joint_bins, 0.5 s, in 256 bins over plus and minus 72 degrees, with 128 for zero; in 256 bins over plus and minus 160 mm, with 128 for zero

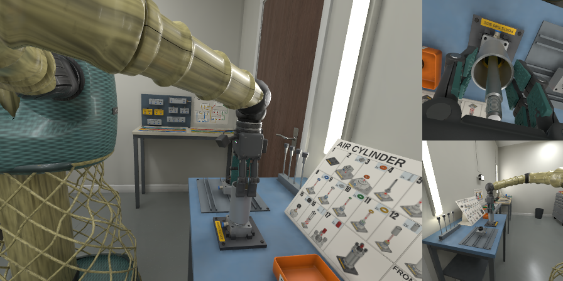R joints 110 70 62 115 93 80 -136, 639 -404 149, 0 0 -100, 2 100 0, 53. Torso joints 713. Base. Camera 471 -862 376, 16 96 -22, 99 -15 6

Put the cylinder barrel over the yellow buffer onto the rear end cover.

127 127 127 128 127 126 128 100 128 128 128 128
